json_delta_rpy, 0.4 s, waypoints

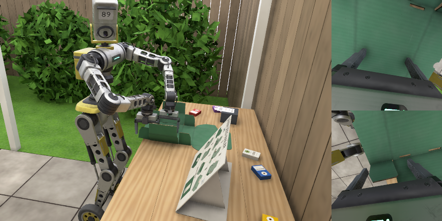R 349 -140 45, 1 0 -100, 100 5 1, 110. L 441 -3 16, 1 -14 -99, -100 -5 0, 110. Base. Camera 742 -1380 749, -21 90 -39, 97 25 5

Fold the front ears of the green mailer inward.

{"right": {"position": {"x": 14.6, "y": 0.8, "z": 12.6}, "rotation": {"roll": 0.1, "pitch": 0.0, "yaw": 0.0}}, "left": {"position": {"x": 0.0, "y": 0.1, "z": -9.8}, "rotation": {"roll": -0.2, "pitch": 0.4, "yaw": -0.3}}, "base": {"forward": 0.1, "left": -0.1, "turn_left": 0.0}}
